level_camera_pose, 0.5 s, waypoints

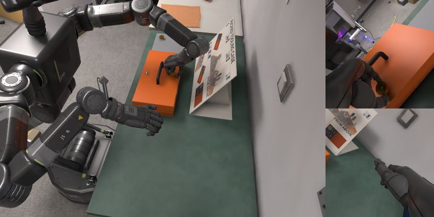R -61 670 474, 17 99 2, 98 -17 9, 0, tips 64 96 79, 23 77 104, 5 80 110, -13 75 105, -31 66 89. L 54 771 860, 0 100 0, 90 0 -44, 15, tips 15 -27 124, 14 -70 126, 7 -45 63, -10 -43 55, -22 -41 51. Base. Camera 862, 0 77 64, 100 0 0
R485668369517599502598483509000t500500500i500500500m500500500r500500500l500500500 L513693465500600500590500456015t500500500i500500500m500500500r500500500l500500500 B500500500

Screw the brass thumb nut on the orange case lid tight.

R485667369517599502598483509000t499500500 L514693465500600500594500533023t500507500i500495499m500502508r500502506l501501505
